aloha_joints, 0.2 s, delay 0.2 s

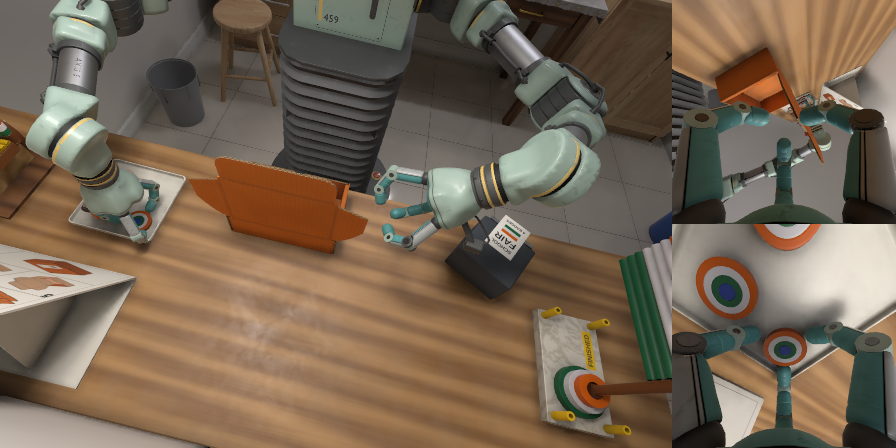R joints 94 31 -107 54 -108 95 70, 639 -310 10, 1 -1 -100, -22 97 -1, 55, tips 0 -37 138, 30 18 137, -30 18 137. L joints 83 42 -65 76 -93 94 11, 591 160 177, 7 -72 -69, 100 10 0, 38, tips 0 27 132, 23 -13 133, -24 -13 133. Torso joints 255. Base. Camera 889 95 633, -50 -2 -87, -22 97 11
[1.455, 0.738, -1.137, 1.333, -1.615, 1.645, 0.196, 0.26, 0.000, 0.027, 0.132, 0.023, -0.013, 0.133, -0.024, -0.013, 0.133, 1.633, 0.545, -1.863, 0.949, -1.888, 1.660, 1.224, 0.39, 0.000, -0.037, 0.138, 0.030, 0.018, 0.137, -0.030, 0.018, 0.137, 0.255, 0.000, 0.000, 0.000]

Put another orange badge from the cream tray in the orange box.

[1.456, 0.738, -1.137, 1.336, -1.615, 1.645, 0.198, 0.27, 0.000, 0.028, 0.133, 0.023, -0.013, 0.133, -0.024, -0.013, 0.132, 1.623, 0.545, -1.860, 0.946, -1.883, 1.656, 1.224, 0.23, 0.000, -0.033, 0.138, 0.023, 0.013, 0.133, -0.024, 0.014, 0.133, 0.255, 0.000, 0.000, 0.000]
